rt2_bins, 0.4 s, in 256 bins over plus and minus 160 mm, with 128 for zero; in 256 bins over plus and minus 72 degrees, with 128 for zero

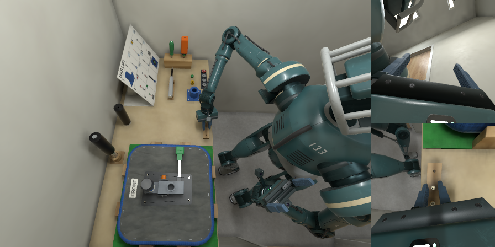R 282 -281 34, 3 36 -93, 100 -7 0, 24. L 226 156 421, -6 11 99, 95 31 2, 110. Base. Camera 559 105 964, -16 -43 -89, -95 30 3

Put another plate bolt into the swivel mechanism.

0 128 129 129 127 128 128 255 128 128 128 128 128 128 0 128 128 128
